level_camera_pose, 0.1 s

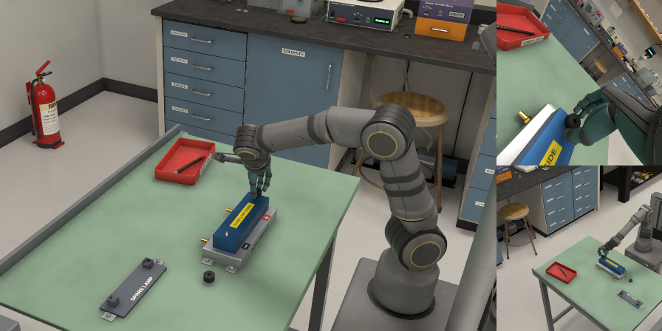R 63 757 1184, 0 100 0, 42 0 91, 30, tips 13 17 104, 18 60 105, 3 60 105. Base. Camera 842, 3 50 86, 100 -5 0
R516689546500600500542500591030t500500500i500500500m500500500 B500500500

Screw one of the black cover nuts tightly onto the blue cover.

R515689546500600500474500597030m500501500
